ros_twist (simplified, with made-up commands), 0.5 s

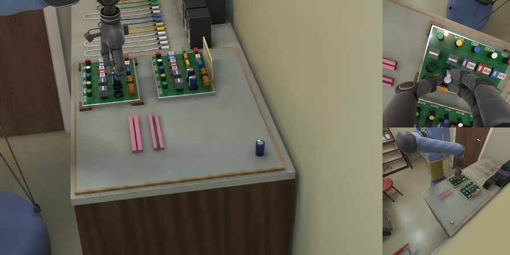R 620 -7 86, -1 1 -100, -40 92 2, 13, tips 0 -19 177, 15 17 179, -15 17 178. Base. Camera 878 -1715 1112, -1 81 -59, 100 0 -3

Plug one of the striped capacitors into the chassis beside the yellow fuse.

twist: {linear: {x: 0.002, y: -0.002, z: -0.009}, angular: {x: 0.03, y: 0.03, z: -0.12}}
gripper: {position: 0.001}
thumb: {thumb_x: 0.000, thumb_y: 0.000, thumb_z: 0.000}
index: {index_x: 0.000, index_y: 0.000, index_z: 0.000}
middle: {middle_x: 0.000, middle_y: 0.000, middle_z: 0.000}
cmd_vel: {linear: {x: 0.000, y: 0.000}, angular: {z: 0.000}}
